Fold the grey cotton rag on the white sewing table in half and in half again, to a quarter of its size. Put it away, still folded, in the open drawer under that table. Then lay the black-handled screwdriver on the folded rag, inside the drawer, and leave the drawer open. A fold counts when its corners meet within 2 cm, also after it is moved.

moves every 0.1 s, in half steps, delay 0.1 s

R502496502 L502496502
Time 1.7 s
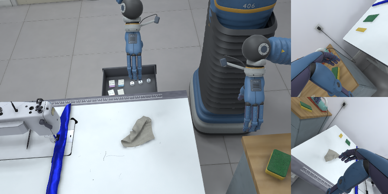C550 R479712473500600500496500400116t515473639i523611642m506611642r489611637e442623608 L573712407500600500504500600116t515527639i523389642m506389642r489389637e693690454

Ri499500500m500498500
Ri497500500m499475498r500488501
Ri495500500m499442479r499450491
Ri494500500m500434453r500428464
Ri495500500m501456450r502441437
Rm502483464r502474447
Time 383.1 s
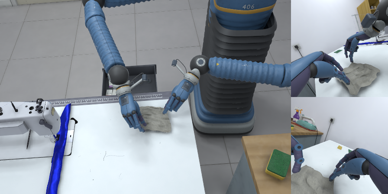C550 R482750422541585466493466406013t517522644i515565642m506535582r491531570e425694578 L506749442447582478524540589014t517479644i515434643m506466582r491469570e664718458

R502516500 L495522503
R502514502 L497524506
R504512503 L499520504500500500500e491514504
R504506503 L502510502e493506503
Le494502501
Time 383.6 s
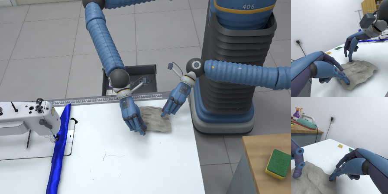C550 R482755422541585466493466406013t517522644i515565642m506535582r491531570e425696577 L504755443447582478520537591014t517479644i515434643m506466582r491469570e661723460

Rt498495499m500500499
hold
Lm500500499
Rt498497500 Lt498503500m501500499
hold
R504496501t498497500
hold
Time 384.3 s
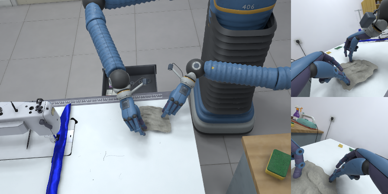C550 R482756422541585466493466406016t516519645i515565642m506535581r491531570e425696577 L505756443447582478520537591016t516481645i515434643m506466581r491469570e661723459

hold
R504496503t498498500
hold
R504498501t498497499
R506500501t497497499
R506502501
R506504499
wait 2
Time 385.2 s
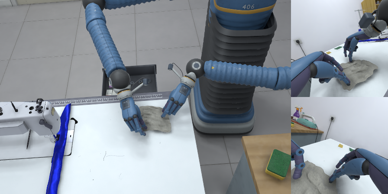C550 R482756422541585467493466406016t516519644i515565642m506534581r491531570e425696576 L505755443447582478520537591016t517481645i515434643m506466581r491469570e661723459

Rt497497500
hold
hold
Rt496497499
R506506501 L500498500
L500500500
R504504501 L500500500
R504504501t496496499 L500500500
Lt497502500
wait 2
Rt496495499 L503500505t496503500
L508502510
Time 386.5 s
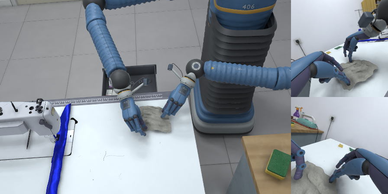C550 R482756422541585467493467406016t515519644i515565642m506534581r491531570e426697576 L504756443447582478520537591016t517481645i515434643m506466581r491469570e660724460

L514502515t495504499
L513506517t495506499
L513508517t494506499
R504506501 L514508515t494508499
L510508512t493509499
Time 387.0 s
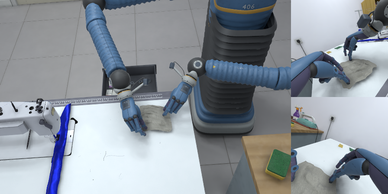C550 R482756421541585467493467406017t515518644i515565642m506534581r491531570e426697576 L506756446447582478520537591013t517478645i515434643m506466581r491469570e662725460

Rt495495499 L507508507t493511498
Lt492512498
Lt492513498
Lt491514498
R504502501 L502504502t491515497
R506498501498500500500t495494499 L502498502t490516497
